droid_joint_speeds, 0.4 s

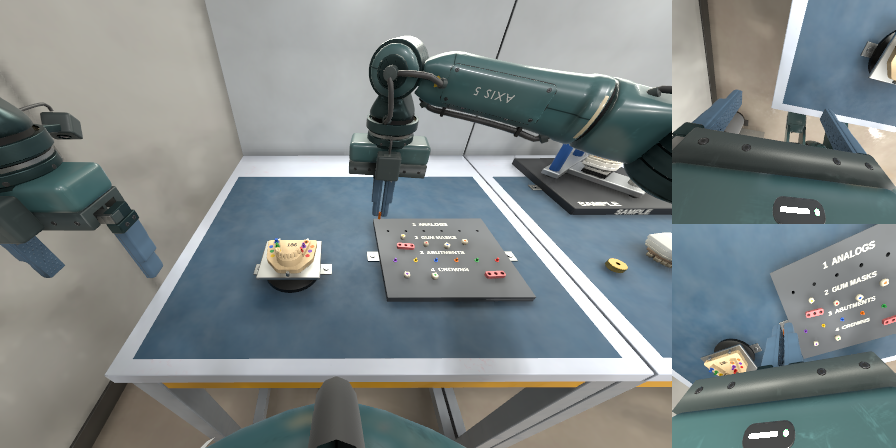R joints 103 24 -88 89 -78 98 -106, 471 -77 90, -1 0 -100, -14 -99 0, 4. L joints -8 125 26 128 -53 81 -134, 311 277 124, 0 0 -100, 0 -100 0, 110. Torso joints 274. Base. Head 0 40. Camera 114 0 351, 77 0 -64, 0 -100 0

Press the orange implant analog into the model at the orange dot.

[0.09, -0.53, 0.01, -0.17, 0.10, -0.05, 0.36, 1.00, 0.00, 0.00, 0.00, 0.00, 0.00, 0.00, 0.00, 0.00, 0.000, 0.000, 0.000, 0.000, 0.00, 0.00]
